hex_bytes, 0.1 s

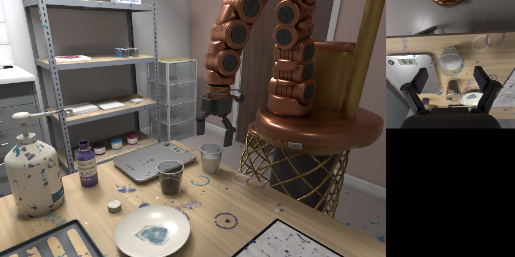R 62 304 689, -6 100 -6, 67 0 -74, 96. Camera 400, 0 36 93, 100 -1 0

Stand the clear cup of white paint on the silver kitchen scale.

7F87FE885800800800000
